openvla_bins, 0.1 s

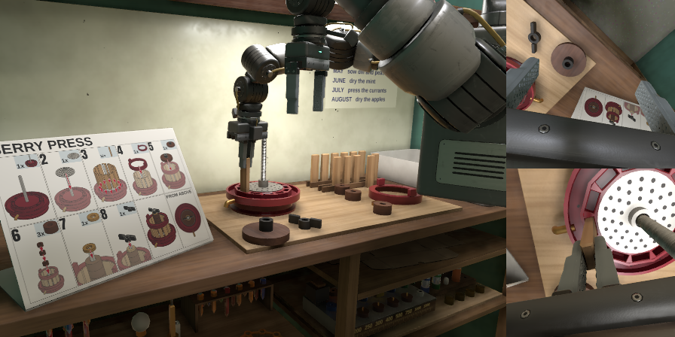R -22 -15 1137, -7 96 27, 77 -12 63, 11. L 107 -125 804, -2 98 20, -54 16 -83, 110. Base. Camera 1169, 2 -98 -20

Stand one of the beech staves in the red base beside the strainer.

128 128 128 128 128 128 62 128 128 128 128 128 128 255 128 128 128
